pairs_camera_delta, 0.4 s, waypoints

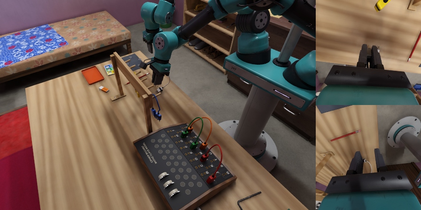R -21 -304 1050, 5 71 71, 86 -38 33, 32. L -5 -114 926, -19 81 55, -49 -57 66, 11. Camera 689, -5 -71 -71

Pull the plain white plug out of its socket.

R: position x=+0 y=+0 z=+0 | L: position x=+58 y=+100 z=-27 rotation rx=-17.4 ry=+7.7 rz=-6.2 grip=-10
